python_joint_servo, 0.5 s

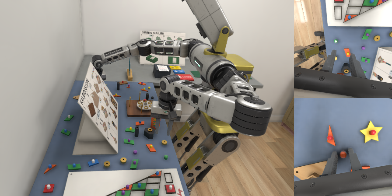R joints 84 26 -112 38 -87 67 -105, 620 -352 19, 12 -21 -97, -86 -50 0, 29. L joints 120 71 -120 137 -84 82 -39, 300 251 152, 0 0 -100, 98 -22 0, 35. Torso joints 375. Base. Camera 489 899 675, -15 -86 -49, -99 12 9
right.servo_j([1.466, 0.459, -1.958, 0.664, -1.524, 1.163, -1.835])
right.gripper.move(0.029)
left.servo_j([2.091, 1.232, -2.086, 2.391, -1.474, 1.436, -0.685])
left.gripper.move(0.035)
torso.move(0.375)
base.move(0.000, 0.000, 0.000)

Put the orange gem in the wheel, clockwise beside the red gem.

right.servo_j([1.517, 0.493, -1.959, 0.732, -1.531, 1.199, -1.811])
right.gripper.move(0.012)
